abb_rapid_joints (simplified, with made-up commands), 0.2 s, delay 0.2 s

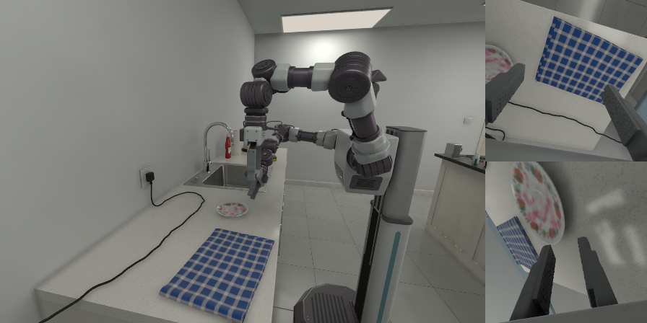R joints 95 23 -103 106 -33 -7 9, 528 98 956, 22 67 -71, -21 -67 -71, 30. L joints -24 146 25 84 -84 50 112, 466 405 1187, 0 0 -100, 0 100 0, 104. Torso joints 692. Camera 367 1038 1387, 20 -94 -26, -98 -21 1
T_ROB_R: MoveAbsJ [95.5,23.1,-103.4,106.3,-33.2,-6.5,8.5], v10, fine, tool0;
T_ROB_R: g_MoveTo 30.0;
T_ROB_L: MoveAbsJ [-24.2,146.1,25.3,83.6,-83.7,50.3,111.8], v10, fine, tool0;
T_ROB_L: g_MoveTo 104.0;
Set_torso [691.9];

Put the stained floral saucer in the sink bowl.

T_ROB_R: MoveAbsJ [95.3,21.4,-104.6,96.5,-31.8,0.2,4.6], v200, fine, tool0;
T_ROB_L: MoveAbsJ [-24.1,146.0,25.4,83.9,-83.6,50.1,112.0], v10, fine, tool0;
